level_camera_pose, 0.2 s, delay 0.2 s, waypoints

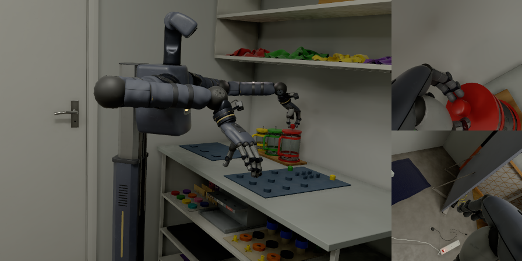R 154 325 1170, 0 100 0, 74 0 -67, 96, tips 15 -12 123, 21 106 124, 4 106 125, -13 107 122, -28 104 102. L 546 355 2191, 0 100 0, -84 0 -54, 32, tips 15 -23 124, 24 -69 125, 6 -70 126, -10 -41 64, -21 -40 56. Base. Camera 565, 1 19 98, 100 -5 0
R538581542500600500574500433096t500500500i500500500m500500500r500500500l500500500 L637589798500600500416500446032t500500500i500500500m500500500r500500500l500500500 B500500500

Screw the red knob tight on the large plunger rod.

R539581543 L637589798500600500495500400032r500501502l500500503 B500500501
